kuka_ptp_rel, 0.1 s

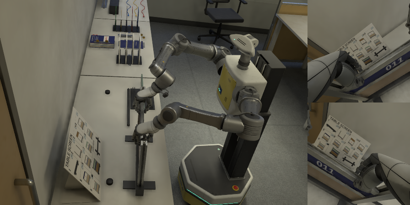R joints 116 13 -88 56 -97 75 -103, 670 196 276, 1 3 -100, 99 -12 1, 13, tips 16 37 134, 26 65 135, 7 65 135, -11 46 60. L joints 95 86 -90 101 89 -51 33, 698 428 277, 0 -3 -100, -99 12 -1, 13, tips 16 -35 134, 26 -64 135, 7 -64 135, -11 -47 60. Torso joints 606. Base. Camera 894 1442 1317, -17 -77 -61, -98 15 9

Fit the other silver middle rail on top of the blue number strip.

R: PTP_REL {A1 -0.21, A2 -0.11, A3 -0.14, A4 0.12, A5 -0.17, A6 -0.18, A7 0.26}
R: GRIP(0.0)
L: PTP_REL {A1 -0.37, A2 0.01, A3 -0.10, A4 0.14, A5 -0.33, A6 0.40, A7 0.18}
L: GRIP(0.0)
